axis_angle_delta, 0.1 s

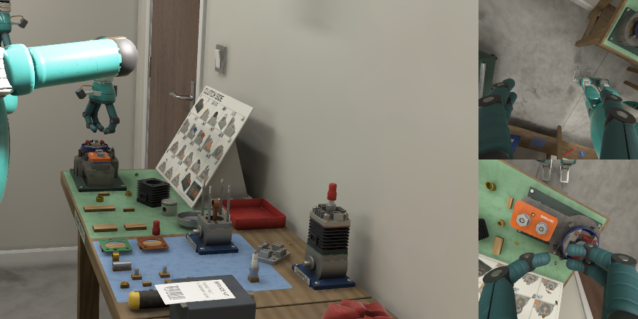R 460 60 140, 1 1 -100, -14 99 1, 21, tips 0 -19 130, 12 19 131, -12 18 131. L 308 407 303, 0 0 -100, 0 -100 0, 126, tips 0 75 145, 12 -74 147, -12 -74 147. Base. Camera -516 -1712 544, 63 75 -22, 77 -63 6

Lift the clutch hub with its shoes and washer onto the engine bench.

right position: 0.1 2.6 0.2; rotation: 0.02 -0.02 -1.00 16.4; thumb: 0.0 0.0 0.0; middle: 0.0 0.0 0.0
left position: 0.0 0.0 0.0; rotation: -0.36 -0.91 -0.22 0.1
base: 0.0 0.0 0.0
